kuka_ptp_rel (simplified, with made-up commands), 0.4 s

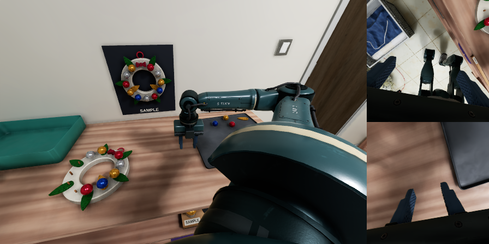R joints 72 90 -78 123 -93 85 78, 333 -393 97, 0 0 -100, -71 -70 0, 46. L joints 140 49 -109 110 -53 98 -121, 362 206 346, 0 0 -100, 0 -100 0, 110. Torso joints 339. Base. Head -50 35. Camera 86 -68 504, 53 -63 -57, -77 -64 0

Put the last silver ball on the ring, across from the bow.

R: PTP_REL {A1 1.63, A2 16.66, A3 -5.09, A4 0.70, A5 2.20, A6 -4.69, A7 -20.83}
L: PTP_REL {A1 -0.01, A2 0.01, A3 -0.01, A4 0.09, A5 -0.02, A6 -0.06, A7 0.05}
